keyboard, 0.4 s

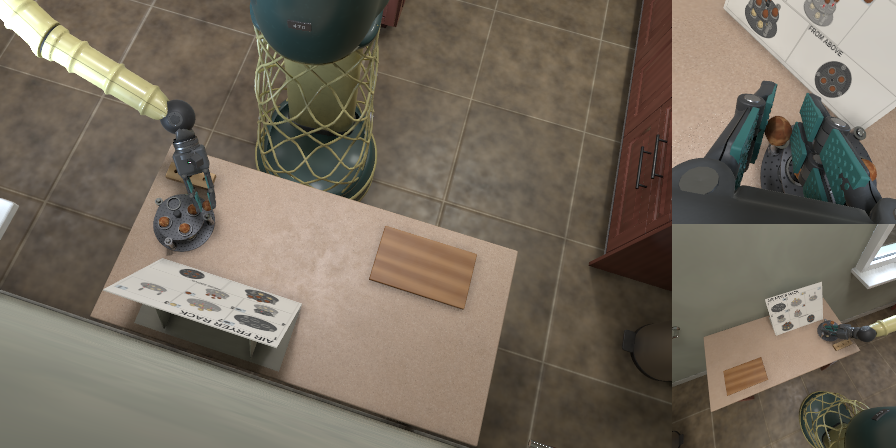R -307 1299 496, 23 61 -75, -96 1 -29, 26. Camera 1442, 3 95 32, 100 -3 0

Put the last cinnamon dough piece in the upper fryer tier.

> a87 f8 w21 e4 x1
